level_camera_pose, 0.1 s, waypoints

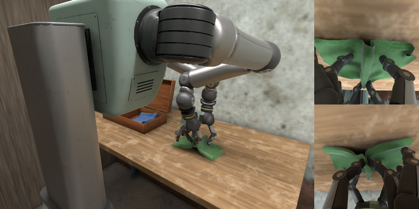R 163 466 825, 22 95 22, -74 2 67, 0, tips 0 -11 146, 23 80 145, 0 7 148, -23 78 145. L 217 495 888, -15 97 -20, 75 -2 -66, 57, tips 0 38 145, 23 -102 129, 0 -36 147, -23 -101 130. Base. Camera 520, -1 32 95, 100 2 0
R541616456522595522426502567000t500500500i500500500m500500500r500500500 L554624472485597480575498434057t500500500i500500500m500500500r500500500 B500500500

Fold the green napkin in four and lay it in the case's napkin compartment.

R541616456522595522425502567001t500513494m500481491r500501500 L554626472486597480575498434057r500498499 B500499500
